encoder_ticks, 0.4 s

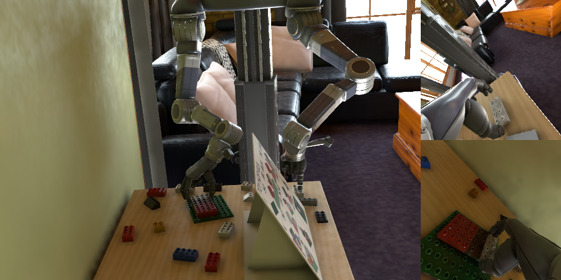R joints 1 18 -45 72 -23 -96 107, 447 -122 28, 1 -1 -100, 41 -91 1, 57, tips 15 10 124, 24 82 125, 6 83 124, -10 42 56, -22 42 51. L joints 39 59 -110 68 94 -89 -137, 349 195 46, 0 -1 -100, 99 16 -1, 76, tips 15 -1 124, 24 -92 125, 7 -92 125, -10 -40 66, -22 -39 60. Torso joints 650. Base. Camera 2009 310 777, -92 -22 -32, -21 97 -8
2060,2256,1539,2862,1784,961,3263,57,15,10,124,24,82,125,6,83,124,-10,42,56,-22,42,51,2491,2724,798,2825,3114,1039,488,76,15,-1,124,24,-92,125,7,-92,125,-10,-40,66,-22,-39,60,650,0,0,2048

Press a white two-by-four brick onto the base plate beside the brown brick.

2054,2258,1540,2829,1792,983,3274,42,19,47,116,23,64,122,6,66,121,-11,42,56,-22,42,50,2488,2725,800,2821,3117,1036,486,76,15,-1,124,24,-92,125,7,-92,125,-10,-40,65,-21,-39,59,649,0,0,2048
